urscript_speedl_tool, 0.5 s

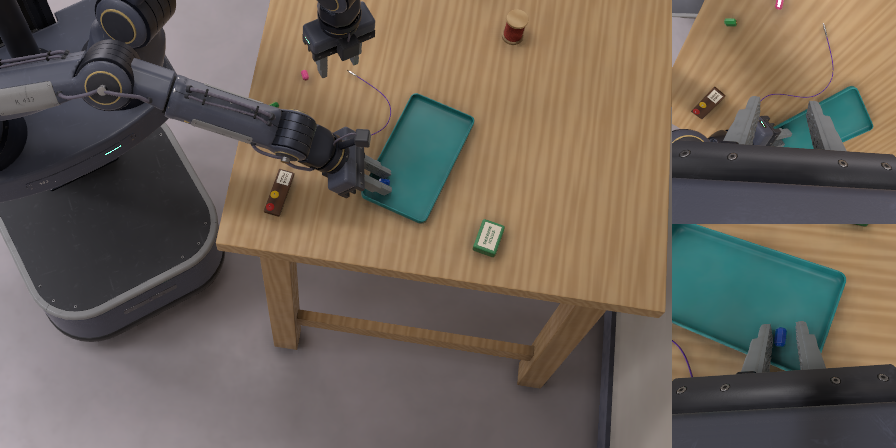R 105 1614 775, 72 70 -4, 0 -5 -100, 24. L 21 1452 920, 0 100 0, 90 0 44, 49. Camera 2438, 1 92 39, 100 -1 0

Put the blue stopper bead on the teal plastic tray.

speedl(in_tool([0.013, 0.000, -0.025, 0.00, 0.00, 0.00]), a=5) # right
rq_move(198) # right
speedl(in_tool([0.000, 0.000, 0.000, 0.00, 0.00, 0.00]), a=5) # left
rq_move(142) # left
